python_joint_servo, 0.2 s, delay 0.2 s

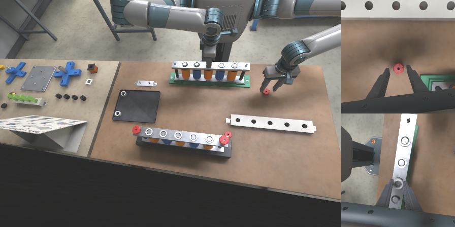R joints 126 23 -98 118 -50 81 -2, 397 -42 166, -14 0 -99, 99 1 -14, 30. L joints 128 53 -123 130 -75 75 78, 457 274 44, 0 0 -100, 16 -99 0, 52. Torso joints 511. Base. Camera 964 -33 844, -36 -21 -91, -17 97 -16
right.servo_j([2.194, 0.403, -1.714, 2.067, -0.871, 1.413, -0.030])
right.gripper.move(0.030)
left.servo_j([2.228, 0.926, -2.153, 2.267, -1.303, 1.312, 1.355])
left.gripper.move(0.052)
torso.move(0.511)
base.move(0.000, 0.000, 0.000)

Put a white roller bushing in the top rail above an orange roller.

right.servo_j([2.198, 0.404, -1.718, 2.081, -0.900, 1.400, -0.018])
right.gripper.move(0.000)
left.servo_j([2.227, 0.925, -2.153, 2.267, -1.303, 1.312, 1.355])
